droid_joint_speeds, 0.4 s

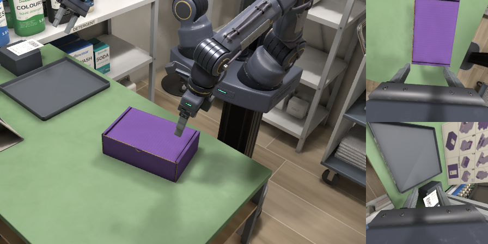R joints 79 13 31 106 35 27 -166, 423 -518 170, 67 2 -74, 73 -17 66, 46. L joints -9 35 -7 80 -5 62 -71, 550 170 182, 5 -20 -98, -97 -24 0, 86. Torso joints 582. Base. Camera 1268 660 881, -64 -44 -63, -62 78 8

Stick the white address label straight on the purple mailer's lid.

[0.95, 0.91, 1.04, -0.44, -0.73, -0.13, -0.26, 0.58, 0.00, 0.00, 0.00, 0.00, 0.00, -0.01, 0.00, 0.22, 0.003, 0.000, 0.000, 0.000]
